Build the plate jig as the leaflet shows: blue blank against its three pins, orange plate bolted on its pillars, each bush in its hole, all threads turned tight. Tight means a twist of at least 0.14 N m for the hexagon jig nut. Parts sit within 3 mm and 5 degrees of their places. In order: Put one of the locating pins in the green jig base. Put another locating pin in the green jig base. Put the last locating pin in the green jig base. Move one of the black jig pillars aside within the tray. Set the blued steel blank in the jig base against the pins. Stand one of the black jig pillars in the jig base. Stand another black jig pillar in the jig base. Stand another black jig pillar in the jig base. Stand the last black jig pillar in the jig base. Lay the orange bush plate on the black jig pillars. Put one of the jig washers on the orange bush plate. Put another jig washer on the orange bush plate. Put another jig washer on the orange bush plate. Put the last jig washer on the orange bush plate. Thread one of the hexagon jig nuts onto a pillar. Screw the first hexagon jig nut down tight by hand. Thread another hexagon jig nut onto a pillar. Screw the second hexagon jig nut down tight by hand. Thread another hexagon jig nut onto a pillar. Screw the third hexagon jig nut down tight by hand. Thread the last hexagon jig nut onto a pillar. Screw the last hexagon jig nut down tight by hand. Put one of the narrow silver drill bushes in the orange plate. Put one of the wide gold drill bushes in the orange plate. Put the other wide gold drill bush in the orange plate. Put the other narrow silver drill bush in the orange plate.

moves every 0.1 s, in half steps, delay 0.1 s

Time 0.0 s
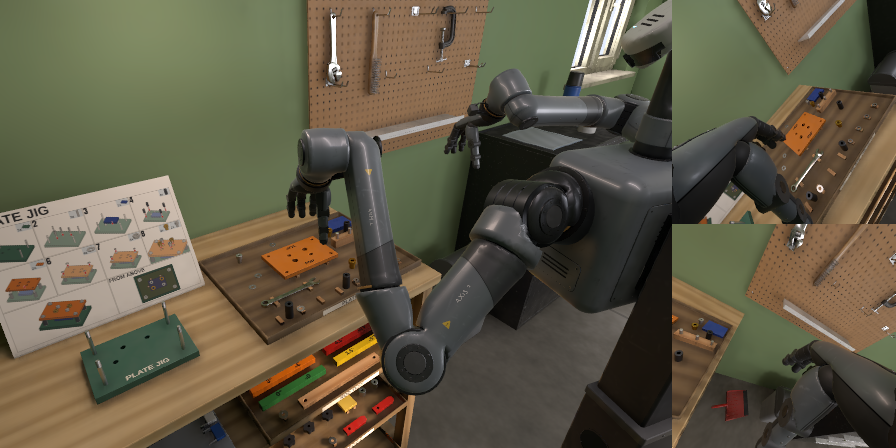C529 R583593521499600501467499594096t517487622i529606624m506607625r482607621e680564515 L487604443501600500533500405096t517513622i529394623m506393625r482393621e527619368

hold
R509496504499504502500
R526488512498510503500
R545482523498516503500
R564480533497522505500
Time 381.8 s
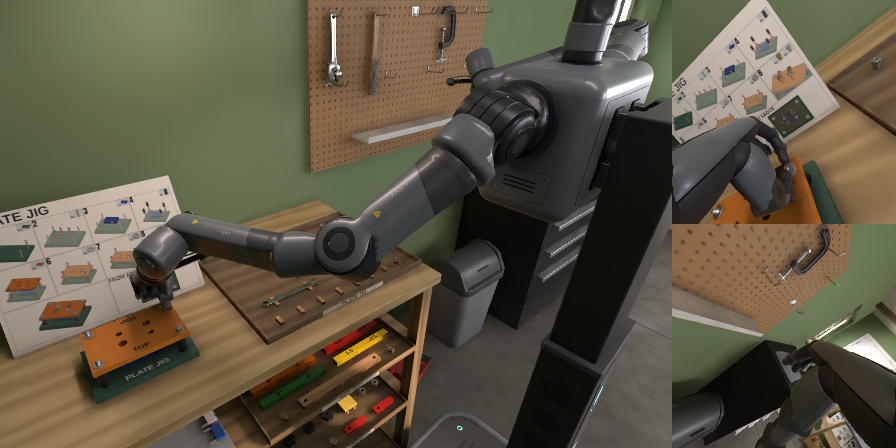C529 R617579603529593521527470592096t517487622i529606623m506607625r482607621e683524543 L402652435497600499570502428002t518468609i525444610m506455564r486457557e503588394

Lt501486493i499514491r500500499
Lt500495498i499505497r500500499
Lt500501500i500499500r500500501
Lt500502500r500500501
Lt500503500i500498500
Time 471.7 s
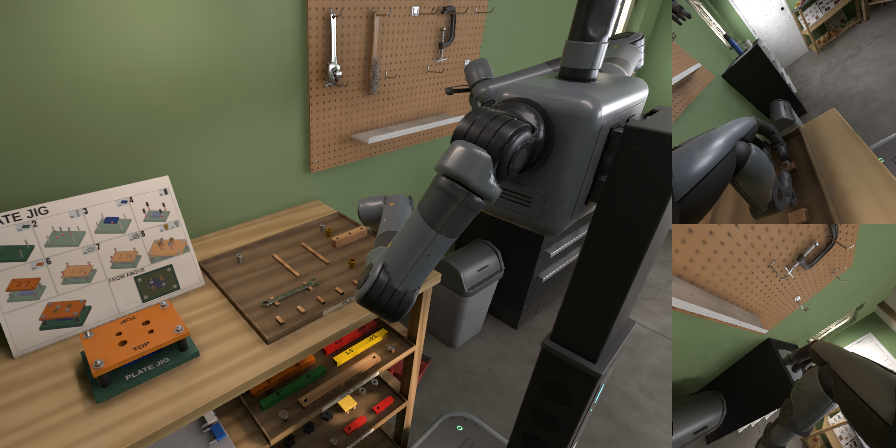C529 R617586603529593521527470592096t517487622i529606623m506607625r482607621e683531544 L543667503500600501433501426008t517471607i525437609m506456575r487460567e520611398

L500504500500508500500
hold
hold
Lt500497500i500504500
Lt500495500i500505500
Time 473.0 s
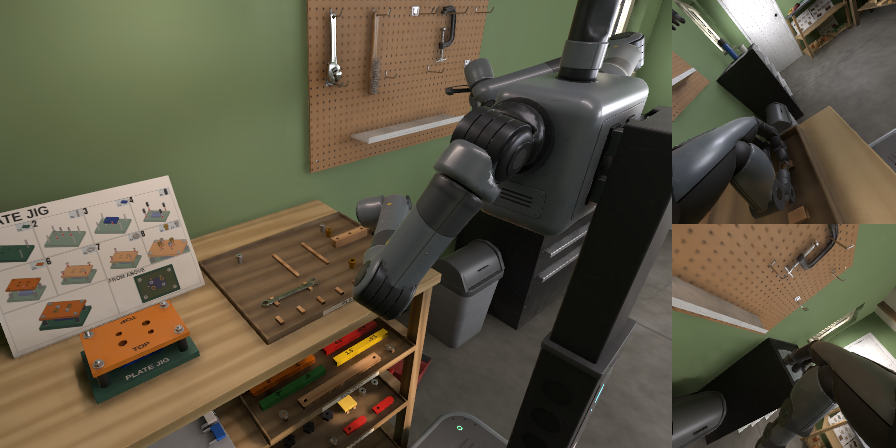C529 R617586603529593521527470592096t517487622i529606623m506607625r482607621e683531544 L544667503500600501429501429002t517467607i525443608m506456572r487460564e519610399

Lm500500497r500500497
L500498500t501497499m500500497r500500497
L500492500
L500484500m500500497r500499499
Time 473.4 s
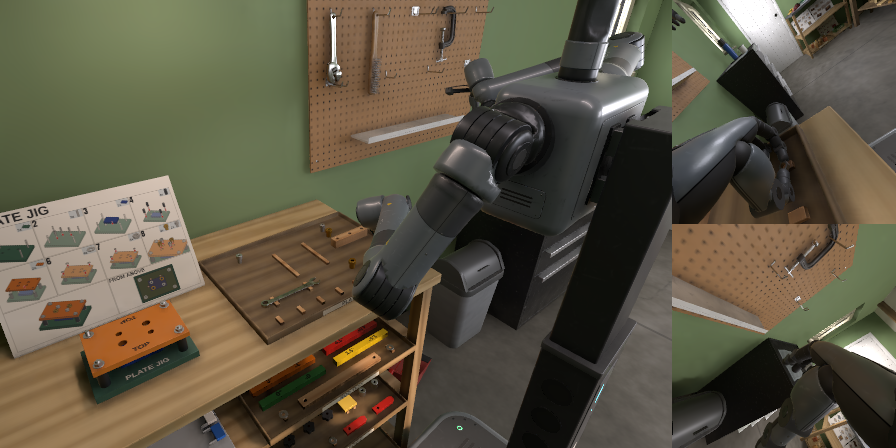C529 R617586603529593521527470592096t517487622i529606623m506607625r482607621e683531544 L544667503500600501429501429001t517467607i525443609m506456568r487460560e519610399

L500474500
L497468498
L485462490m500499500r500499499
L471456483
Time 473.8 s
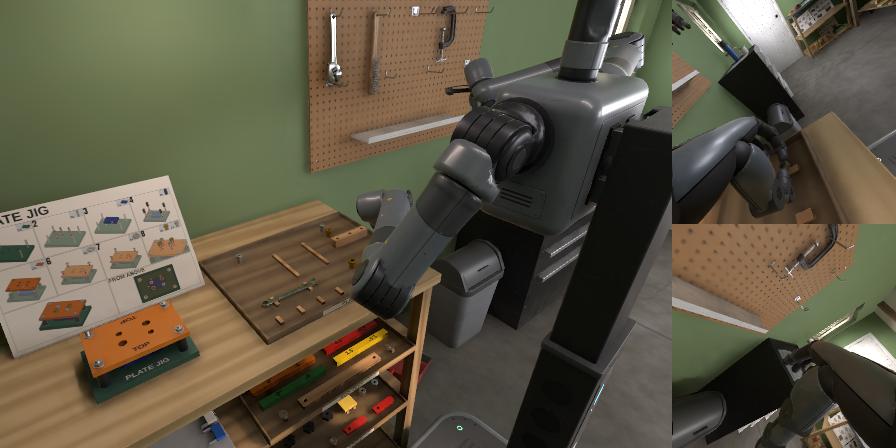C529 R617586603529593521527470592096t517487622i529606623m506607625r482607621e683531544 L543662503500600501429501429001t517467607i525443609m506456565r487459559e518609399

L453456473
L438460463498496499500e480472465
L422462455498484499500e489470447
L412466448499470502500
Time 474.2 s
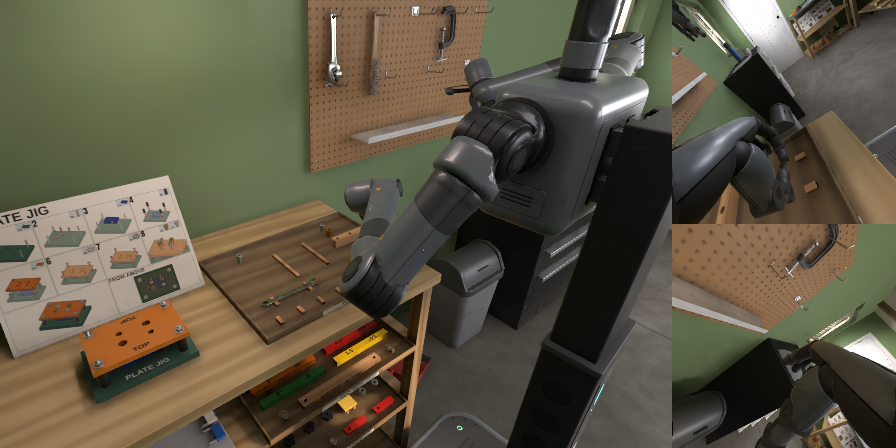C529 R617586603529593521527471592096t517487622i529606623m506607625r482607621e683531544 L534653498500600501430501428002t517467607i525443609m506455565r487458558e513604393

L406468447499464502500
L406468447500464500500
L406468447500464500500
L406468447500462500500
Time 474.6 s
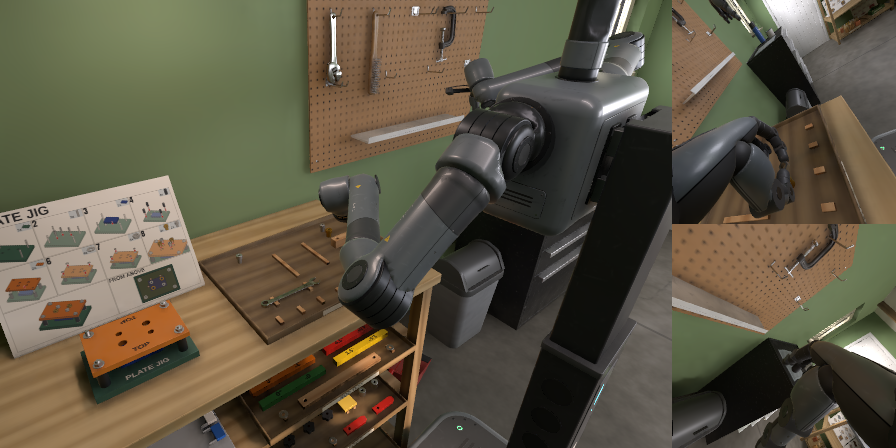C529 R617586603529593521527471592096t517487622i529606623m506607625r482607621e683531544 L514646487500600501450501414002t517467607i525443609m506455565r487458558e513597379

L407470448500462500500
L407470448497464501500
L406470447497464501500e511480469
L407468448500464500500
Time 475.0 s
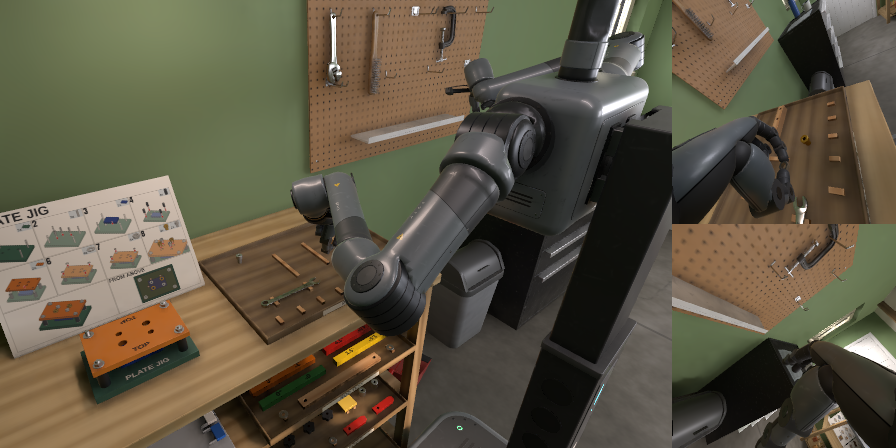C529 R617586603529593521527471592096t517487622i529606623m506607625r482607621e682531544 L493639475500600501476501403002t517467607i525443609m506455565r487458558e515589368

L407468448500462500500
L406468447499462502500
L407470448499464502500
L407468448499464502500
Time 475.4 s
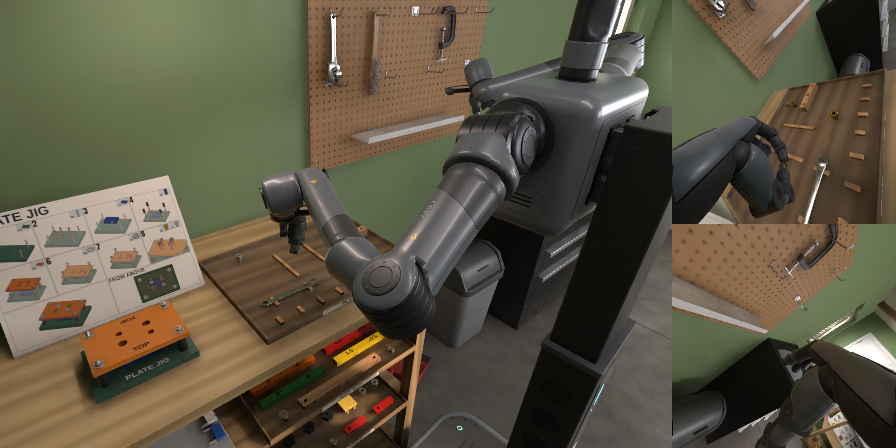C529 R617586603529593521527471592096t517487622i529606623m506607625r482607621e683531544 L473632464500600501504501400002t517467607i525443609m506455565r487458558e517586363

L406468447500462500500
L403468447500462500500
L405468448499464502500
L407468448499464502500
